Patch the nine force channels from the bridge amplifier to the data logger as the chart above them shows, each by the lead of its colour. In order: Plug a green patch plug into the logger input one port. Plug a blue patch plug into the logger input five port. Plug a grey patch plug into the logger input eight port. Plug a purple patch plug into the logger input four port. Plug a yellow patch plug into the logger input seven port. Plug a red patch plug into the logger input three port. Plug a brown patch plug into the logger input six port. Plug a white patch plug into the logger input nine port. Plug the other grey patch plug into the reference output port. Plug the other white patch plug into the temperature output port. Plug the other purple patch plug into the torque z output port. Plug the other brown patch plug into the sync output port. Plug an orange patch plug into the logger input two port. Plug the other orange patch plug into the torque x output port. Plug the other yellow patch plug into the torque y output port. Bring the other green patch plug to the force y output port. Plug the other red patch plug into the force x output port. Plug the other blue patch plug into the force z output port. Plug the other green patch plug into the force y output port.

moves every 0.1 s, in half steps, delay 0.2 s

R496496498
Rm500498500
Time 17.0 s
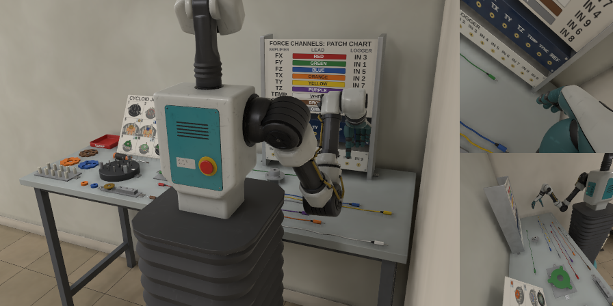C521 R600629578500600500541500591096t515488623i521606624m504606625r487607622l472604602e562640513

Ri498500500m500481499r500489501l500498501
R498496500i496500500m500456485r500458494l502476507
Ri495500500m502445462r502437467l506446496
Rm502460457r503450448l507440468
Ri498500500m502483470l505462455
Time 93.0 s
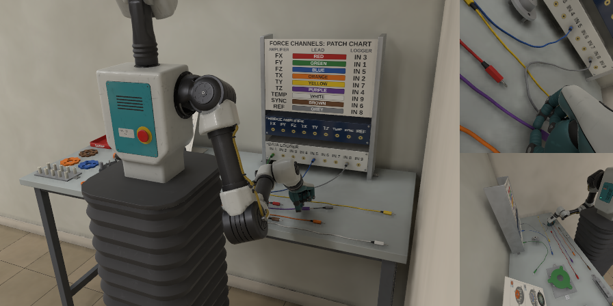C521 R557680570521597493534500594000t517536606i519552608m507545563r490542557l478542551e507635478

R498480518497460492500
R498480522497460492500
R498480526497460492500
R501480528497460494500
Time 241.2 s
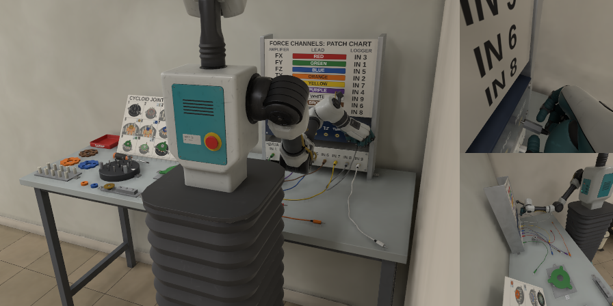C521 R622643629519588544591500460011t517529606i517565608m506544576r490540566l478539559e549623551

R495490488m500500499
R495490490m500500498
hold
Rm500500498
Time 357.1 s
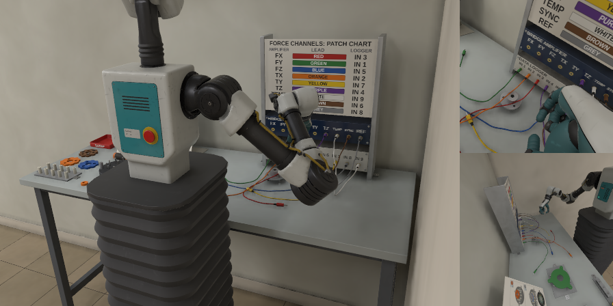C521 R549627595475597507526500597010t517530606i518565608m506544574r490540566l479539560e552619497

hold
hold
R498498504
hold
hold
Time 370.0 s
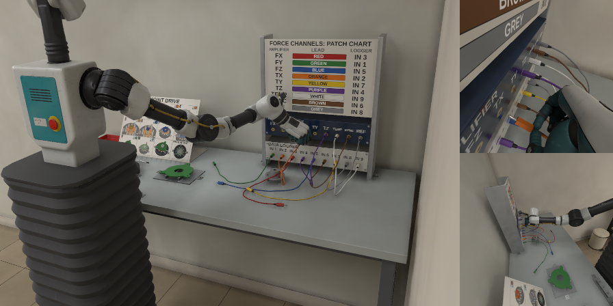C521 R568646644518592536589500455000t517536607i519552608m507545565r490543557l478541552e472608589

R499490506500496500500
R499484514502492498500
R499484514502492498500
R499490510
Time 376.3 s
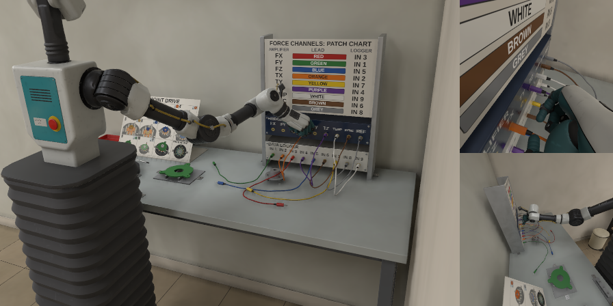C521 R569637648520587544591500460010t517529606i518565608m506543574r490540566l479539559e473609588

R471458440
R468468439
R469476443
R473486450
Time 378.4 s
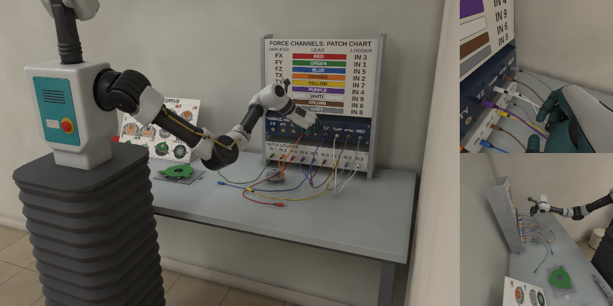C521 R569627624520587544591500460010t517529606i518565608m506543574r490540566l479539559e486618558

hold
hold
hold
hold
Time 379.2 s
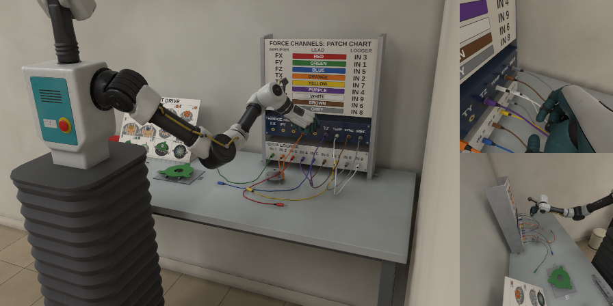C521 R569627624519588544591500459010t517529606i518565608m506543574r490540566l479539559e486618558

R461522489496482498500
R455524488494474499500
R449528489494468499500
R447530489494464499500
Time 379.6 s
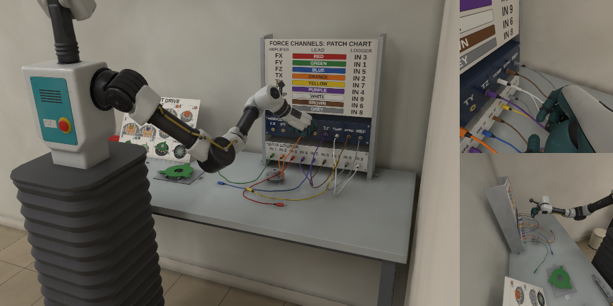C521 R565630623517588544594499465010t517529606i518565608m506543574r490540566l479539559e485620552

R447532489492462499500
R447532489492462499500
R449530489492462499500
R451530488492462499500
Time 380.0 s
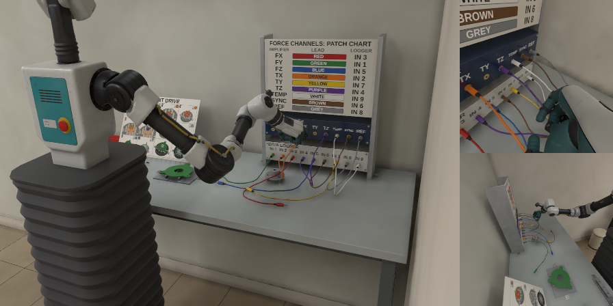C521 R556636620508590543599497487010t517529606i518565608m506543574r490540566l479539559e485620538

R451530490492460501500
R449530491492460501500
R449530491492462499500
R447532491492462499500
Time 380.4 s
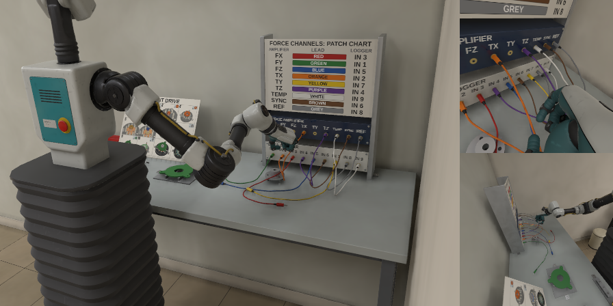C521 R545643618498592538599496514010t517529606i518565608m506543574r490540566l479539559e486616524

R449532491492462499500
R449530491494462499500
R449532491492462499500
R447536491492462499500
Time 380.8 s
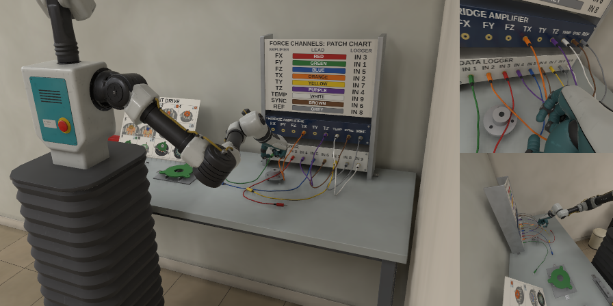C521 R534651615489595530591497542010t517529606i518565608m506543574r490540566l479539559e487610513

R447550491492464499500
R447566491494466501500
R455578492494474501500
R467576495496484500500
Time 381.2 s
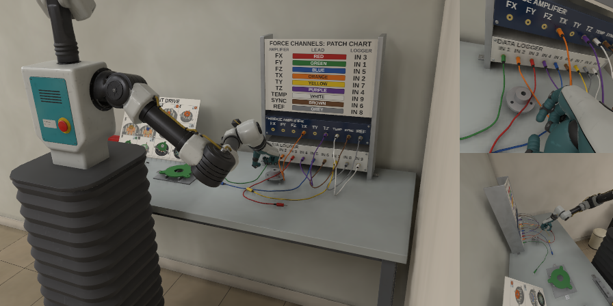C521 R525658613485596523579498561010t517529606i518565608m506543574r490540566l479539559e485609510

R480566498498492500500
R486550499
R494526501
hold
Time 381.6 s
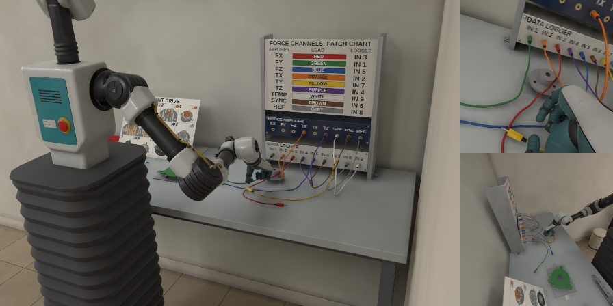C521 R518673612481597518570500571010t517529606i518565608m506543574r490540566l479539559e476621512

hold
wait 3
R500498502
R500498504
hold
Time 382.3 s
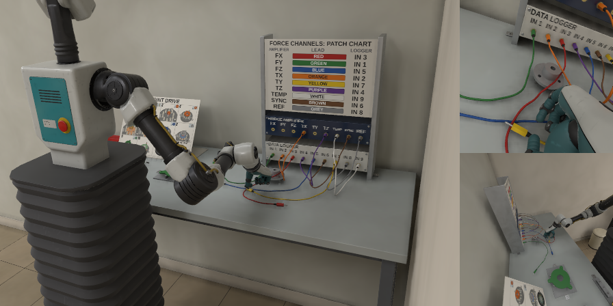C521 R518677612481597518570500571010t517529606i518565608m506543574r490540566l479539559e473623513

hold
R498498500
hold
R496504500500502500500
R494516503500504498500
R494526503500506498500
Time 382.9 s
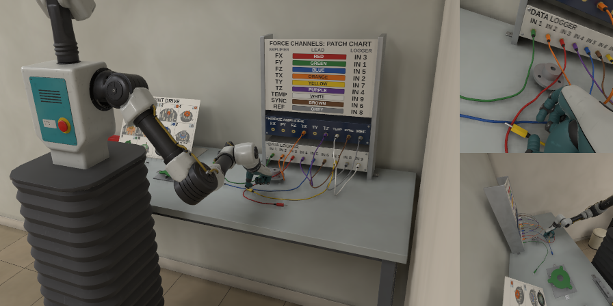C521 R518677612481597518570500571010t517529606i518565608m506543574r490540566l479539559e473624514

R494532503
R496528502500502500500
R498522502
R500510502
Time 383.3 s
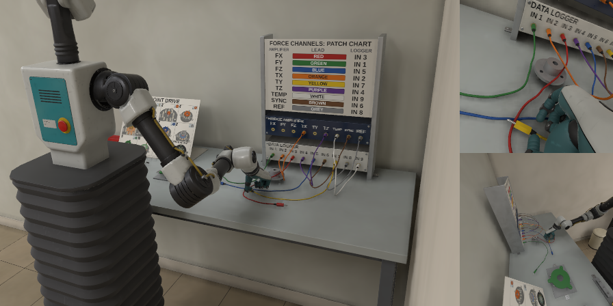C521 R517682612483597519572500569010t517529606i518565608m506543574r490540566l479539559e468629516

hold
R498502498
hold
hold
Rt500505500i500495500
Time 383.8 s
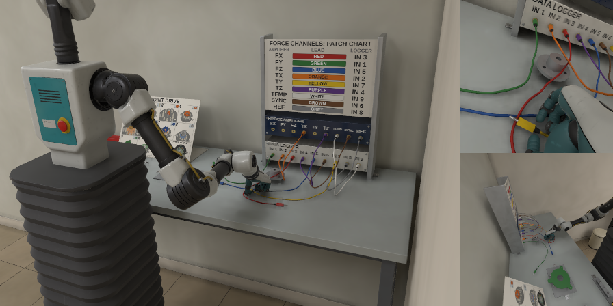C521 R517684612483597519572499569010t517529606i518564607m506543574r490540566l479539559e467629517

hold
hold
Ri501495500
Rt500501500
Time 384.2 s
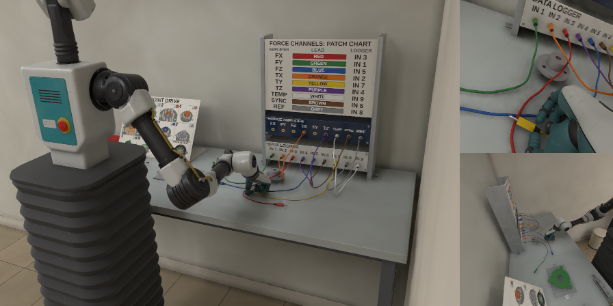C521 R517684612483597519572499569004t518533606i518562608m506543574r490540566l479539559e467629517

Rt500497500i501495500
Rt500496500i500495500
Ri500495500
Ri500495500
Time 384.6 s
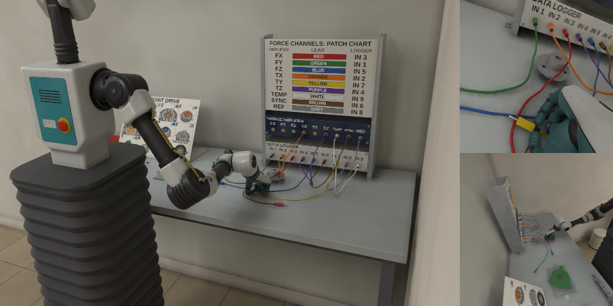C521 R518684612483597519572499569003t517532606i519557608m506543574r490540566l479539559e467629517

Ri501495499
Ri501495499
Ri501495499
Ri500496499
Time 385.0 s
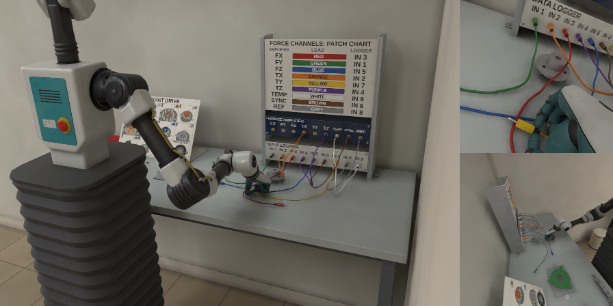C521 R517684612483597519572499569002t517531606i519552608m506543574r490540566l479539559e467629517

Rt500502499i500499499
Rt501505498i501497498m500500499r500500498l500500499
Rt501508497i501494496m500500497r500500497l501500497
Rt501508497i501493496r500500497
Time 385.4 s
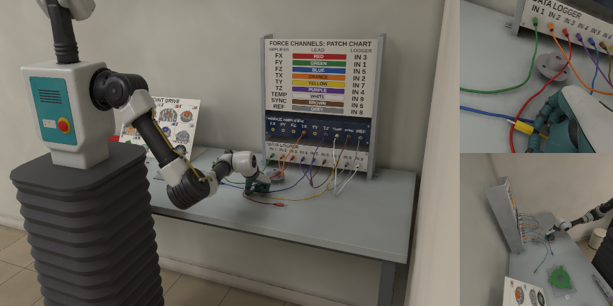C521 R517685612483597519572500569000t518532606i520551607m506543574r490540566l479539559e467629517

Ri501492496m500500497r500500497l501501497
Rt500507496m500500497r500500497
Rt500508496m500500497r500500497l500500498
Ri500492495m500500497r500500497l500500498
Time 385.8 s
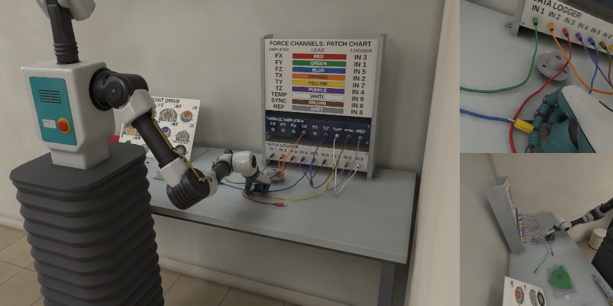C521 R517685612483597519572500569000t518535606i521550607m506543570r490540562l479540556e467629517

R498498502
R498484502m500500497r500501497l500501498
R500464502
R504436504m500500497l500501498
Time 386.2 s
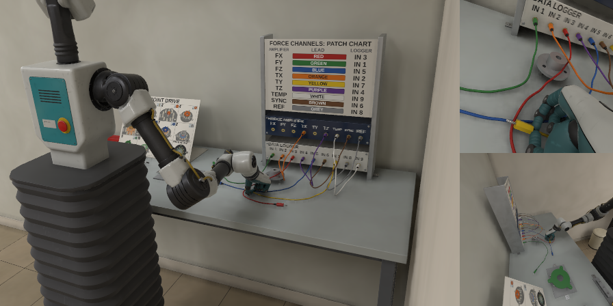C521 R517684612482597519572500569000t517535606i520550607m506543566r490540559l479540553e467629516

R509414505500502500500
R519398508500508500500m500501498r500501499l500501499
R529392511502516502500
R541394514502524504500
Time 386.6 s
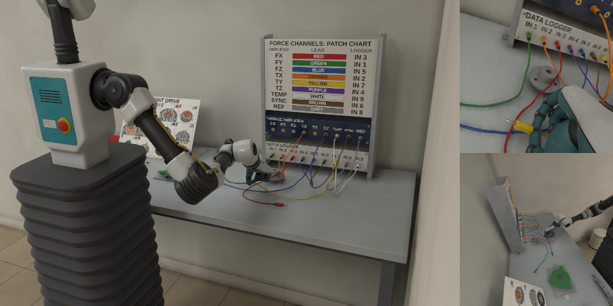C521 R519672612483597519573499568000t517535606i520550607m506543564r490541557l478541551e473623513

R552402517504532504500m500501500r499502499
R554418519504538504500
R556432519504540504500
R554446517504540504500
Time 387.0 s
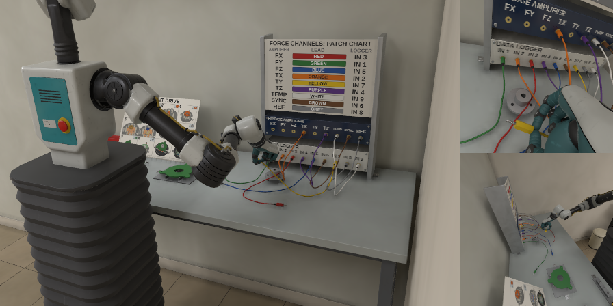C521 R529651616485596525586500551000t517535606i520550607m506545563r490543556l478542551e488609514

R554454517504540502500
R554462519504540502500
R552468519504540502500
R554474521504540504500
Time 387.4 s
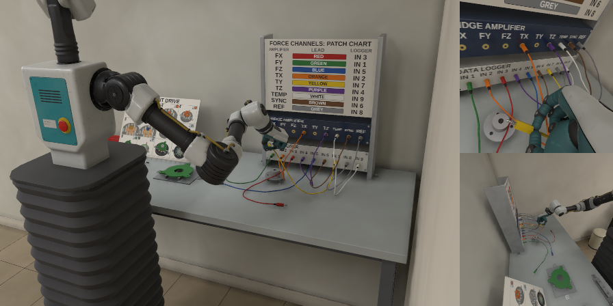C521 R540641619491594531596501526000t517535606i520550607m506545563r490543556l478542551e488614525

R552480521504540502500
R554484521504540502500
R552488521504542502500
R554490523504542502500
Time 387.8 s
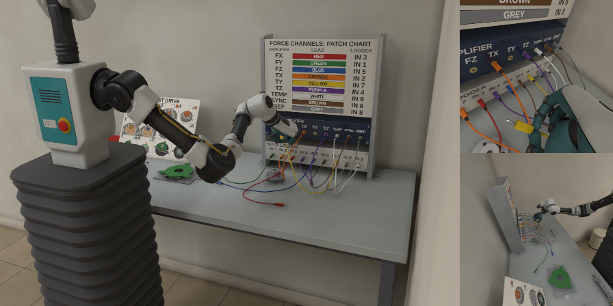C521 R550638623496593536600503503000t517535606i520550607m506545563r490543556l478542551e486619538

R557492527504540502500
R561494531504540502500
R561494535504538502500
R558498537504532502500
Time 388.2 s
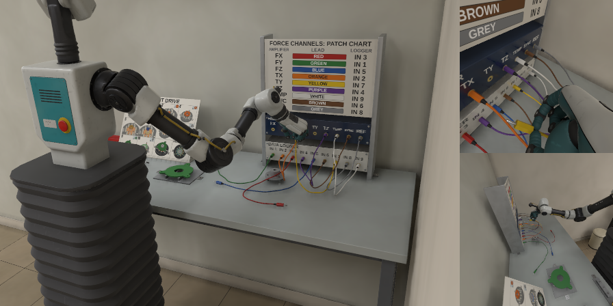C521 R562636628504592539597506476000t517535606i520550607m506545563r490543556l478542551e484620557

R552504537504524500500
R539520535502516498500
R529536530500508498500
R516542523
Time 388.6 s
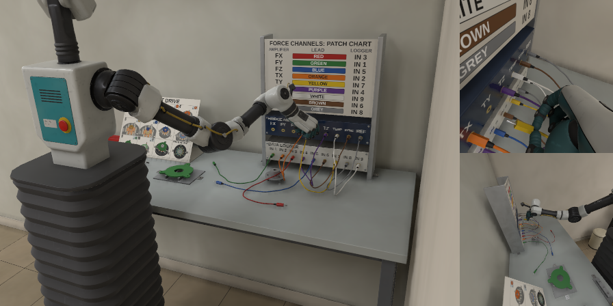C521 R575638636511591540590508456000t517535606i520550607m506545563r490543556l478542551e484610579

R509534515
R503520508
hold
hold
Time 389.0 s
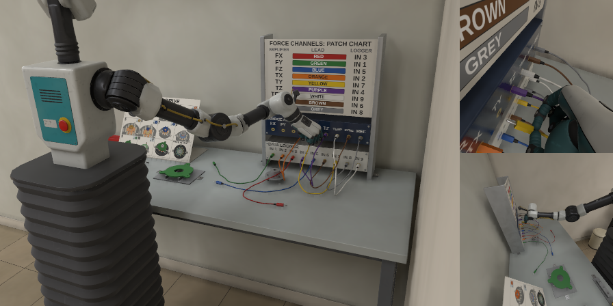C521 R577645640511591539589508455000t517535606i520550607m506545563r490543556l478542551e483606584

hold
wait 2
R496496496
hold
hold
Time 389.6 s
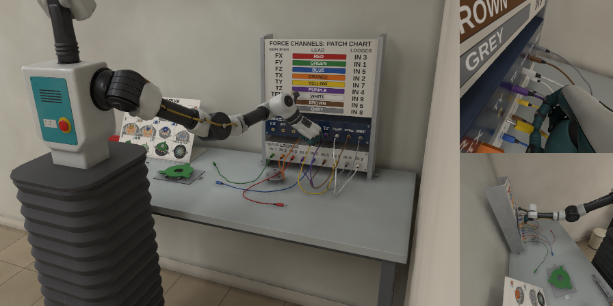C521 R578646640512591539589508455000t517535606i520550607m506545563r490543556l478542551e483606585

hold
R498494500500508500500
R500494502500514500500
R503494508500518500500
R501496508498518500500
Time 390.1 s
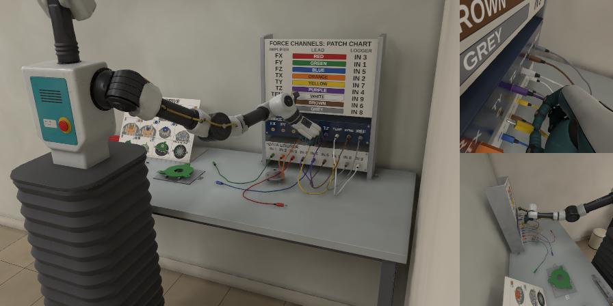C521 R578646640512591539588508454000t517535606i520550607m506545563r490543556l478542551e483606585

R501494508
R499494506
R498494504
R498494504502500500500
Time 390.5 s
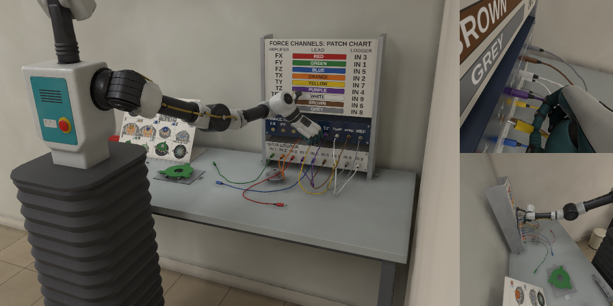C521 R579646642516592537583508444000t517535606i520550607m506545563r490543556l478542551e483599591

R498490502504496498500
R498484500506490497500
R496482496508486495500
R498478498510484495500
